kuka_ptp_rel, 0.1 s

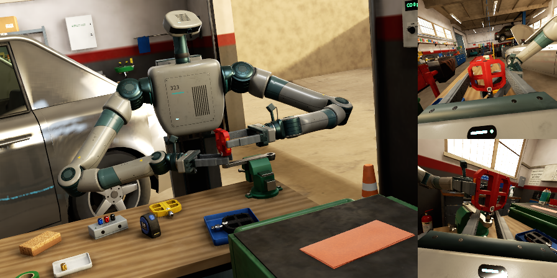R joints 37 41 -70 130 -11 -18 -121, 500 53 961, 46 89 1, 89 -46 0, 39. L joints 44 56 -59 124 143 -23 102, 499 50 1026, 14 -99 0, -99 -14 0, 99. Torso joints 675. Base. Camera 2030 -235 1398, -96 15 -22, 18 97 -13

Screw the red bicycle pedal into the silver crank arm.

R: PTP_REL {A1 5.38, A2 -0.26, A3 -4.49, A4 -4.74, A5 0.70, A6 9.79, A7 1.52}
L: GRIP(89.5)
